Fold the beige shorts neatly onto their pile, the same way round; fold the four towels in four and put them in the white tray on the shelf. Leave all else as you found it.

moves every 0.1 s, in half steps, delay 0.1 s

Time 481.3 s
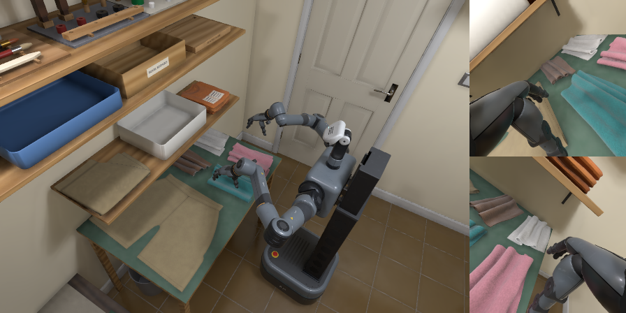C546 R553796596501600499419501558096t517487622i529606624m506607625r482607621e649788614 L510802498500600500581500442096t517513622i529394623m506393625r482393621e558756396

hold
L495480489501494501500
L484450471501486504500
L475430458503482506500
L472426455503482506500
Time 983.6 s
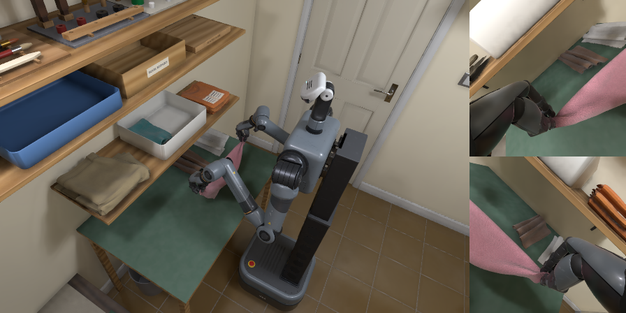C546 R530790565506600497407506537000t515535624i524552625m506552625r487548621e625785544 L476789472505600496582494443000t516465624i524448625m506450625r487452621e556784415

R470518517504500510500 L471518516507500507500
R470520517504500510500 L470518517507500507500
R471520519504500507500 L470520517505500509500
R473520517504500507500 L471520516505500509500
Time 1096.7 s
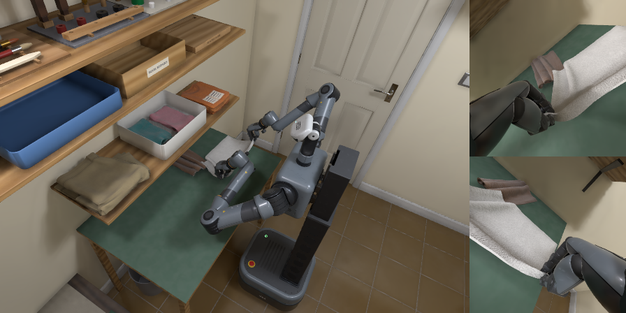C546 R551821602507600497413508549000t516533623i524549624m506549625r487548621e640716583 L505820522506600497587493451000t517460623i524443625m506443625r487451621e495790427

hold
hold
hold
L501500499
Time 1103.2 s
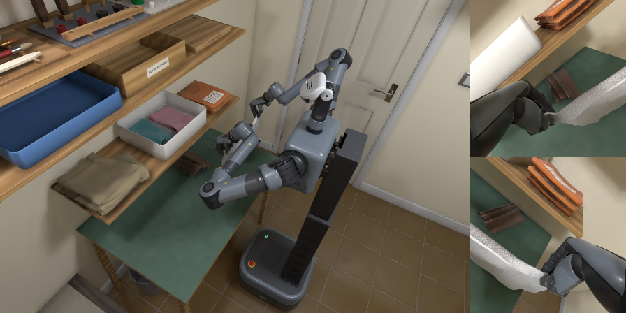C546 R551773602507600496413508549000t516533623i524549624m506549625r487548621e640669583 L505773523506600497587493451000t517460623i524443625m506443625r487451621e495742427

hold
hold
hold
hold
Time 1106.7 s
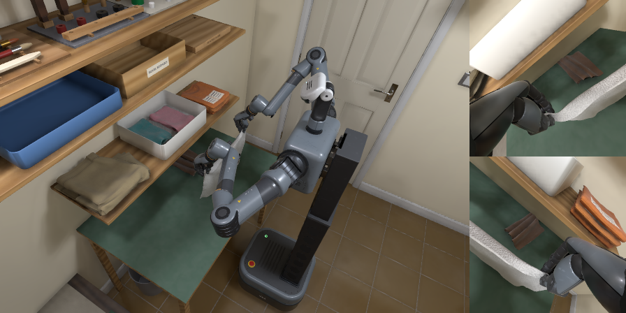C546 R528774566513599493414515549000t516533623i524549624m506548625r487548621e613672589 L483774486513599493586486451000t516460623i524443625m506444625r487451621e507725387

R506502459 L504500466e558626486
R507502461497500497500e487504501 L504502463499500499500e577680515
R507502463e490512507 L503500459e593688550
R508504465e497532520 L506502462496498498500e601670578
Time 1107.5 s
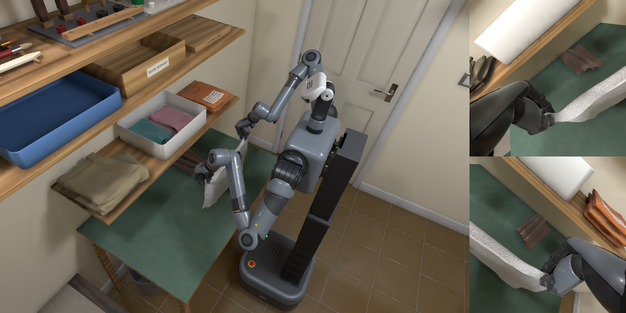C546 R530775553515599492414517548000t516533623i524549624m506548625r487548621e608677591 L485775473515599492586483451000t516460623i524443625m506444625r487451621e535770397

R499500499499500499500
hold
L501498501499500501500
hold
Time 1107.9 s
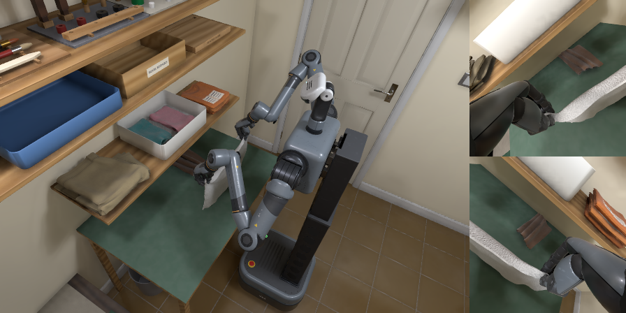C546 R530775553515598491414518548000t516533623i524549624m506548625r487548621e608677591 L485775473515598492586483451000t516460623i524443625m506444625r487451621e535771398

hold
hold
hold
hold
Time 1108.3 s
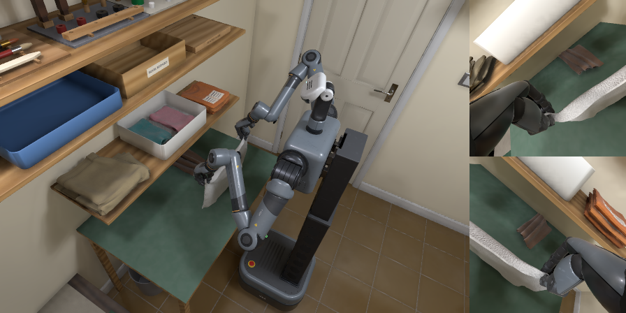C546 R530775553515598491414518548000t516533623i524549624m506548625r487548621e608677591 L485775473515599492586483451000t516460623i524443625m506444625r487451621e535770398

L500500500
hold
hold
hold
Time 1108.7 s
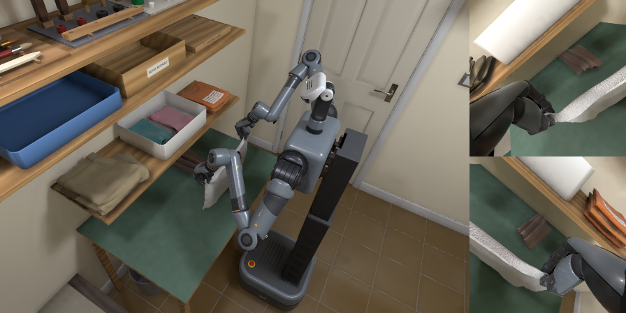C546 R530775553515598491414518548000t516533623i524549624m506548625r487548621e608677591 L485775473515599492586483451000t516460623i524443625m506444625r487451621e535770398

hold
hold
hold
hold
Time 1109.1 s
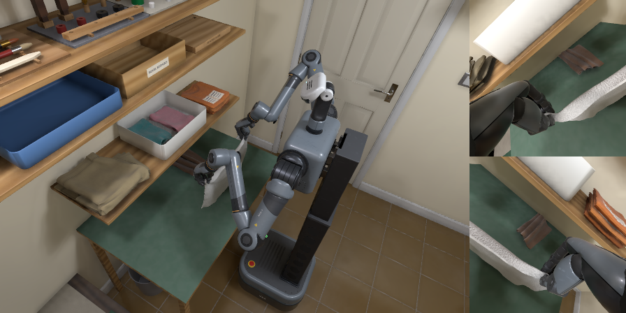C546 R530775553515598491414518548000t516533623i524549624m506548625r487548621e608677591 L485775473515599492586483451000t516460623i524443625m506444625r487451621e535770398

hold
hold
hold
hold
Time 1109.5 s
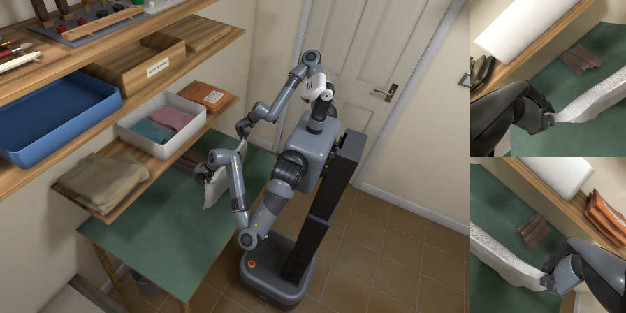C546 R530775553515598491414518548000t516533623i524549624m506548625r487548621e608677591 L485775473515599492586483451000t516460623i524443625m506444625r487451621e535770398

hold
hold
hold
hold
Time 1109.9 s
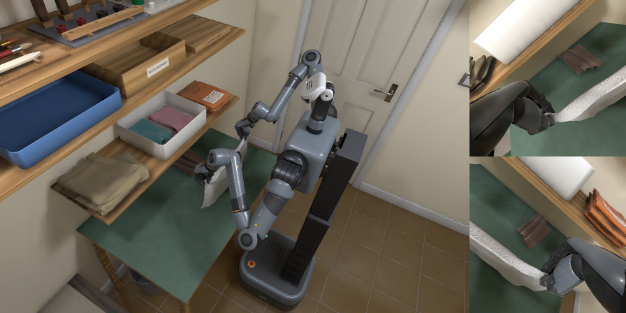C546 R530775553515598491414518548000t516533623i524549624m506548625r487548621e608677591 L485775473515599492586483451000t516460623i524443625m506444625r487451621e535770398

hold
hold
hold
hold
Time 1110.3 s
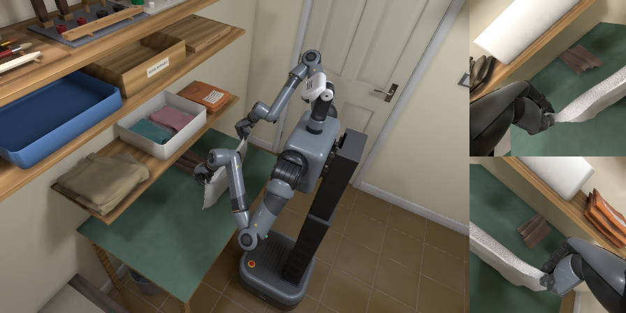C546 R530775553515598491414518548000t516533623i524549624m506548625r487548621e608677591 L485775473515599492586483451000t516460623i524443625m506444625r487451621e535770398

hold
hold
hold
hold
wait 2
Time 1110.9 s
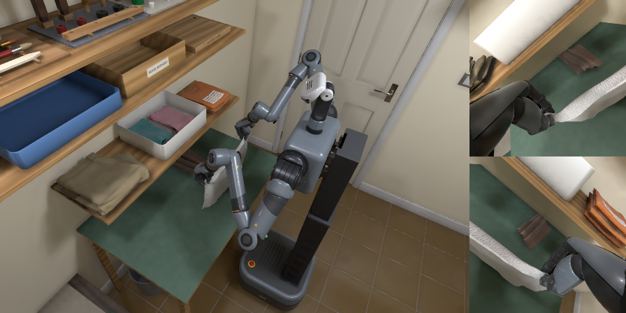C546 R530775553515598491414518548000t516533623i524549624m506548625r487548621e608677591 L485775473515599492586483451000t516460623i524443625m506444625r487451621e535770398

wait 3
Re503510506
Re505520511
R500498500e508522512
Re507516507
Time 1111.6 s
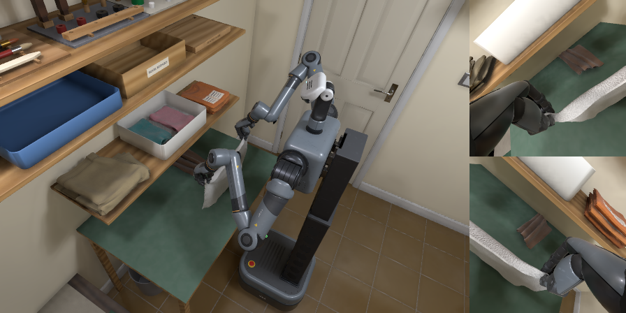C546 R530775553516598491414518548000t516533623i524549624m506548625r487548621e609679592 L485775473515599492586483451000t516460623i524443625m506444625r487451621e535770398

hold
hold
hold
hold
hold
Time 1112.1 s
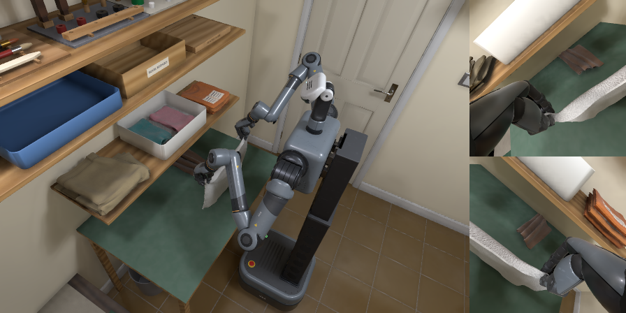C546 R530775553515598491414518548000t516533623i524549624m506548625r487548621e610681593 L485775473515599492586483451000t516460623i524443625m506444625r487451621e535771398

hold
hold
hold
R496494523501500501500e510488496 L495492521
R491486546e521478494 L489484543501500501500
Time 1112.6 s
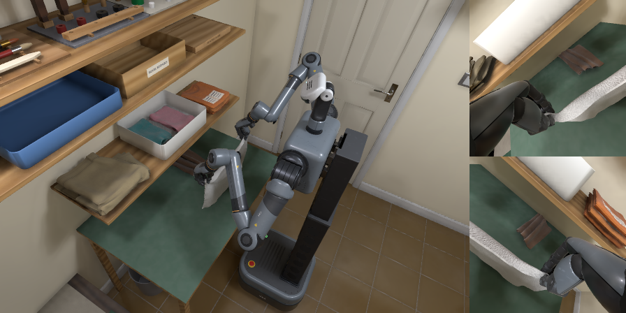C546 R530775553515598491414518548000t516533623i524549624m506548625r487548621e610681593 L485775473515599492586483451000t516460623i524443625m506444625r487451621e535771398

R488482558501500504500e527480494 L490482553
R492486556e528486495 L494482555501500501500
R500488552503500503500e530492497 L500484552503500503500
R504488551e534500501 L504488548501500504500
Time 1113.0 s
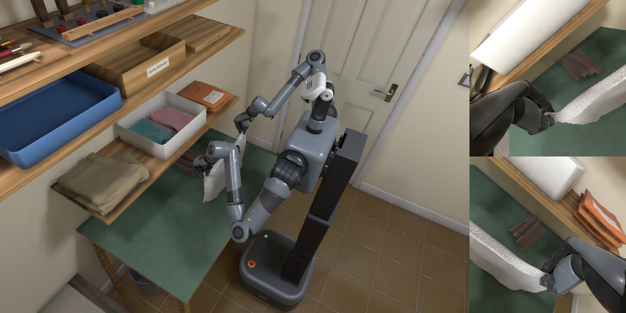C546 R528772564513599492414515548000t516533623i524549624m506548625r487548621e615677592 L483772483514599492586484451000t516460623i524443625m506444625r487451621e526770406

R510490548501500501500e535504503 L510492546
R515494549e537504501 L514492547501500501500
R518494552 L517494550
R519496553 L520496550
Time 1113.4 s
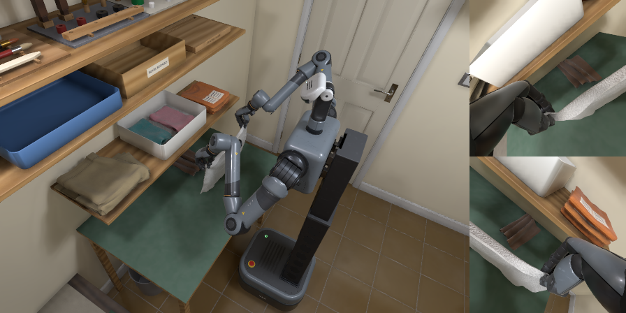C546 R530770574512599493414514549000t516533623i524549624m506548625r487548621e623677592 L484770494512599493586486451000t516460623i524443625m506444625r487451621e520770414

R521496552 L522496550
R525496550 L524496552
R527496549 L527498549
R529498549 L530498546
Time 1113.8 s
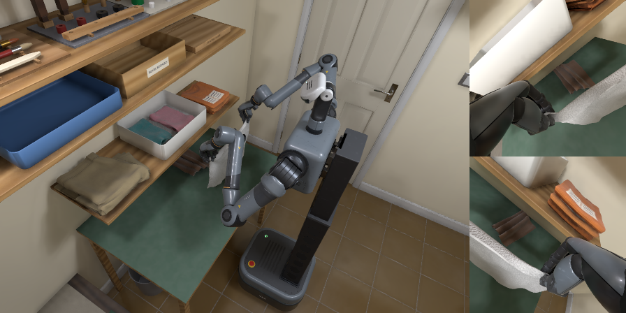C546 R534769585512599493414514549000t516534623i524549624m506548625r487548621e633683594 L489769505512599493586486451000t516460623i524443625m506444625r487451621e517769423

R532500546503500500500 L531498545501500501500
R533500544503500503500 L533498544503500503500
R534500542503500503500 L535500541503500503500
R537498542503500503500e556546489 L535500541504500504500
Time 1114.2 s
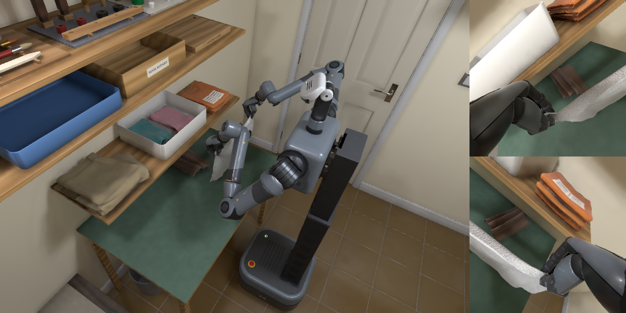C546 R541769596511599494413512549000t516534623i524549624m506548625r487548621e644691594 L495769515511599494586487451000t516460623i524443625m506444625r487451621e515769432

R538498541503500503500e554544485 L537500539
R537500537503502503500e547540483 L537498537503500503500
R522500523 L523498522
R508500509501500501500
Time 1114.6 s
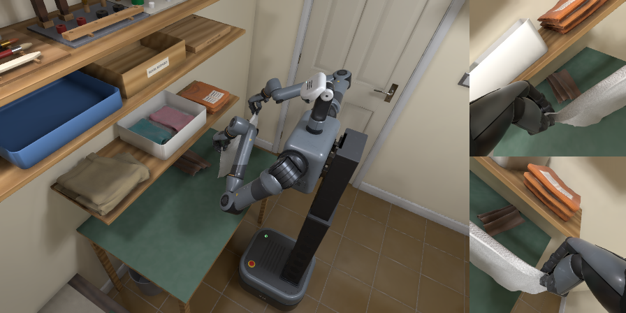C546 R549769604508600495413509549000t516534623i524549624m506549625r487548621e656701591 L503769524509600496587490451000t516460623i524443625m506444625r487451621e516769439

L499502499500500500500
hold
hold
hold
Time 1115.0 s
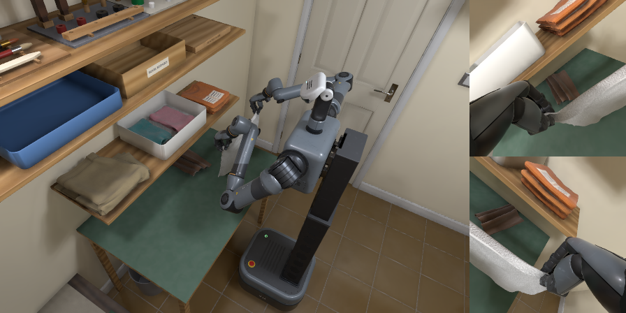C546 R550769605507600496413508549000t516534623i524549624m506549625r487548621e657703590 L504769525508600496587491451000t516460623i524443625m506444625r487451621e516769440

hold
hold
hold
hold
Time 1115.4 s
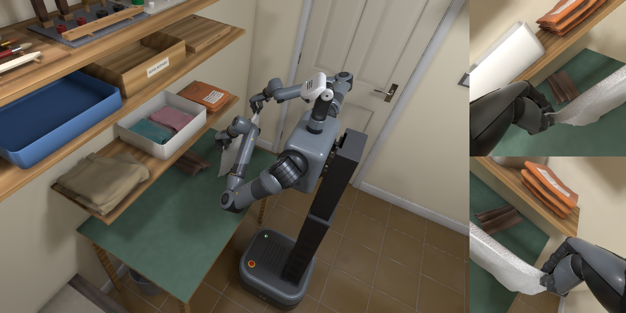C546 R550769606507600496413508549000t516534623i524549624m506549625r487548621e657703590 L504769525508600496587491451000t516460623i524443625m506444625r487451621e516769440

Re501526501
Re507550502
R500498500e507566502
R501500501e506572497
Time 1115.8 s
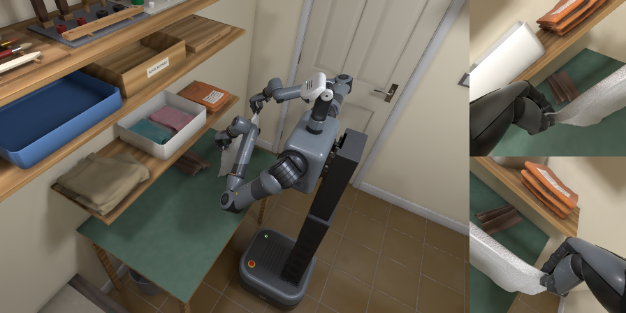C546 R550769605507600496413508549000t516534623i524549624m506549625r487548621e658708591 L504769525508600496587491451000t516460623i524443625m506444625r487451621e516769440

Re503580494
R500500500e497590491
Re488588490
Re485592484
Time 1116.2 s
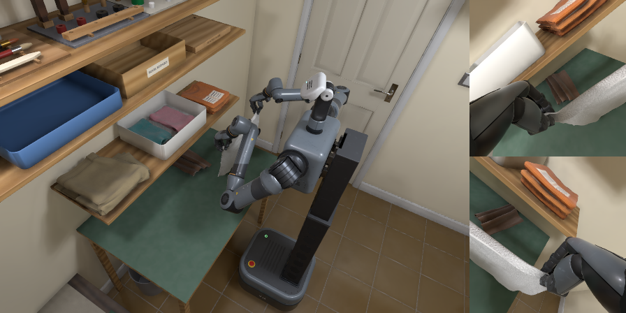C546 R550769605507600496413508549000t516534623i524549624m506549625r487548621e658725589 L504769525508600496587491451000t516460623i524443625m506444625r487451621e516769440

R501500501e478594479
Re471592475
Re464590471
Re459586467
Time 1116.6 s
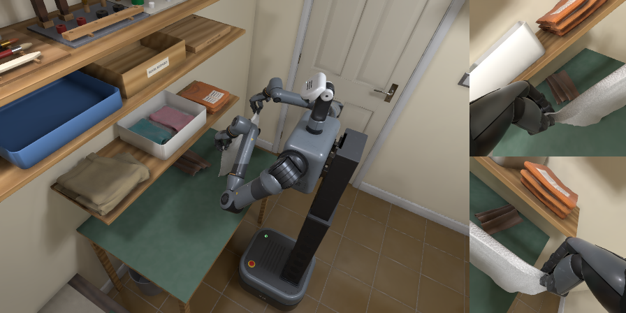C546 R550769606507600496413508549000t516534623i524549624m506549625r487548621e654745585 L504769525508600496587491451000t516460623i524443625m506444625r487451621e516769440

Re453580464
R501500501501502499500e448574461
Re460550472
R501500499
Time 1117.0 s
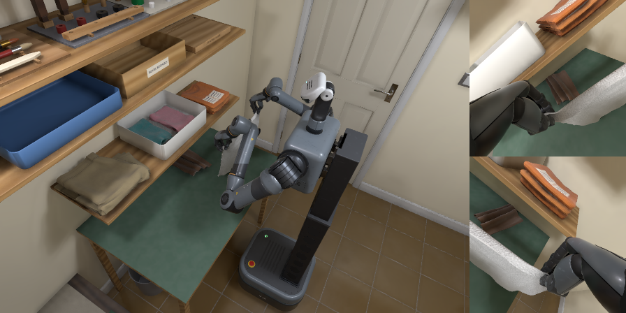C546 R549769606507600496413508549000t516534623i524549624m506549625r487548621e644763577 L504769525508600496587491451000t516460623i524443625m506444625r487451621e516769440

hold
hold
hold
hold
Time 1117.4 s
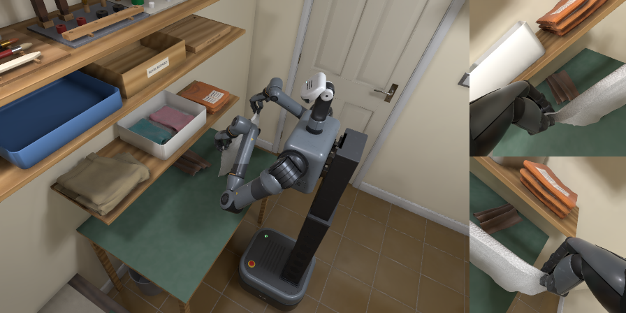C546 R550769605507600496413508549000t516534623i524549624m506549625r487548621e642765576 L504769525508600496587491451000t516460623i524443625m506444625r487451621e516769440

R486498485499500499500 L485500484
R474498469497500497500 L473500468499500499500
R467498462 L469500461
R469498461499500499500 L469500461499500499500
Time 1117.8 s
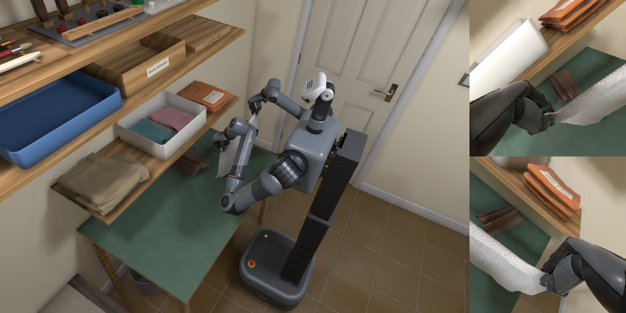C546 R546769601509600495413510549000t516534623i524549624m506549625r487548621e639765577 L501769521509600495587490451000t516460623i524443625m506444625r487451621e516769437

R470498462497500497500 L470500462497502497500
R473498462 L472500461
R473500462499498499500 L473498462499500499500
R473500459499498499500 L472500461
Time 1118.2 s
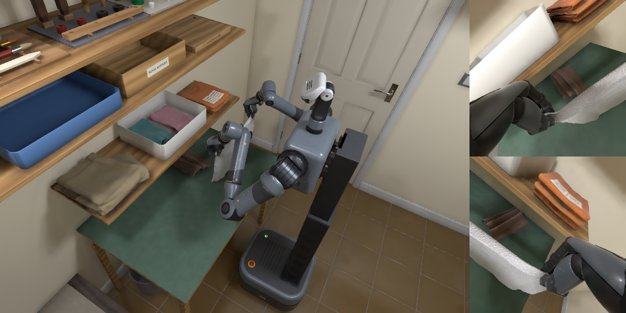C546 R540769593510599494414512549000t516534623i524549624m506549625r487548621e634765580 L494769512510599494586488451000t516460623i524443625m506444625r487451621e516770430

R475498458499500499500 L475500458499500499500
R476500457 L477502455
R479500457 L479500457e506496459
R482500457 L480500455
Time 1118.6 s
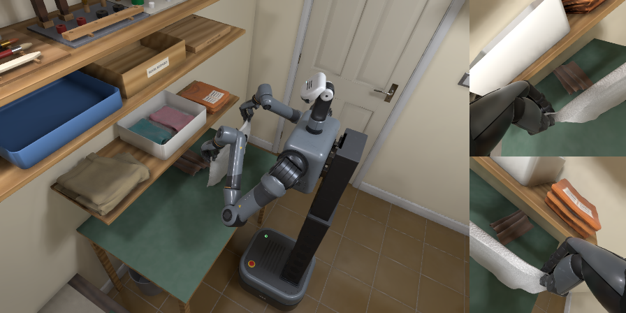C546 R534769584511599494414513549000t516534623i524549624m506549625r487548621e628765581 L489769503511599494586487451000t516460623i524443625m506444625r487451621e518770423

R483502456499500499500 L483502456499500499500
R485502454 L485502454
R485502454 L485502454
R487502454499500499500 L486502456499500499500
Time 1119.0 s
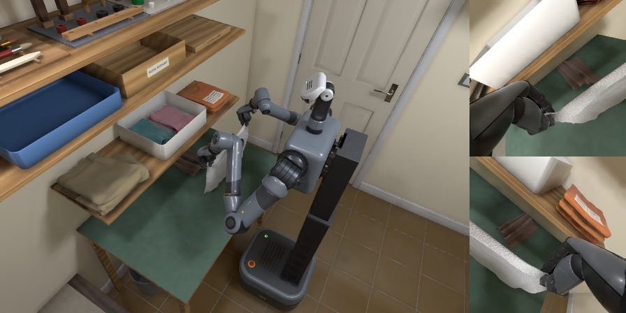C546 R531769574512599493414514549000t516534623i524549624m506549625r487548621e622766581 L485769494512599494586487451000t516460623i524443625m506444625r487451621e520770414

R490502454 L489502456
R492504456497500497500 L492504453497500497500
R494504453 L494506453
R497504453497500497500 L497504453497500497500
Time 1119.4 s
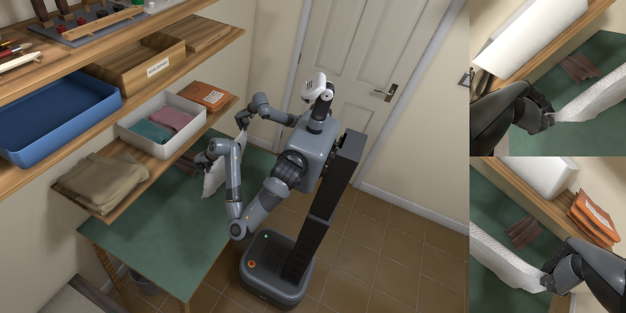C546 R529770564514599492414516549000t516534623i524549624m506549625r487548621e616767581 L483770484513599493586485451000t516460623i524443625m506444625r487451621e525770407

R499504452 L499504452
R502506455 L500506453497500497500
R502504470499500499500 L502504470
hold
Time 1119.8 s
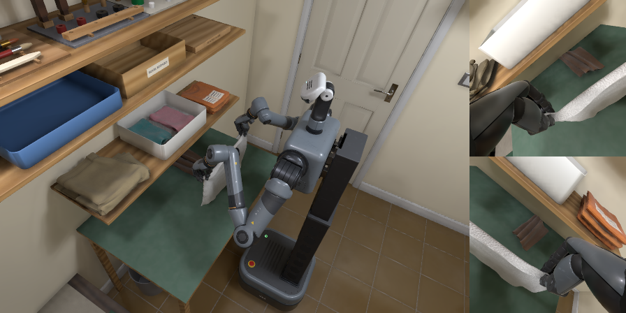C546 R529771554515599491414517549000t516534623i524549624m506549625r487548621e612769579 L483771474515598491586482451000t516460623i524443625m506444625r487451621e531770400

hold
hold
hold
hold
